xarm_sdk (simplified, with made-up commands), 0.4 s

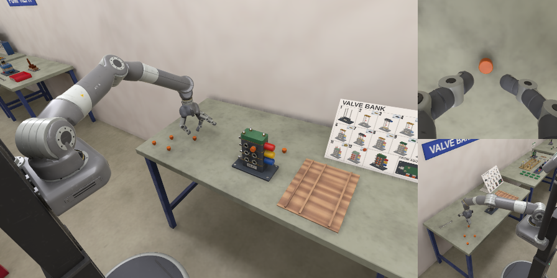R 736 176 72, 0 -1 -100, 91 -42 0, 33, tips 0 -30 176, 30 124 157, 0 27 178, -30 125 157. Base. Camera -18 -775 860, 55 60 -59, 67 -73 -12
arm.set_servo_cartesian([735.9, 175.9, 71.9, 179.9, 0.5, 65.3])
arm.set_gripper_position(183)
arm.move_thumb(0.0, -29.6, 176.2)
arm.move_index(30.3, 124.4, 157.0)
arm.move_middle(0.0, 26.5, 178.1)
arm.move_ring(-30.3, 124.6, 156.9)
base.move(0.0, 0.0, 0.0)

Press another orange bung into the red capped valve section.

arm.set_servo_cartesian([736.5, 175.0, 55.7, 179.8, 0.3, 65.3])
arm.set_gripper_position(123)
arm.move_thumb(0.0, -23.3, 176.2)
arm.move_index(30.3, 124.4, 156.9)
arm.move_middle(0.0, 21.3, 178.1)
arm.move_ring(-30.3, 125.1, 157.3)
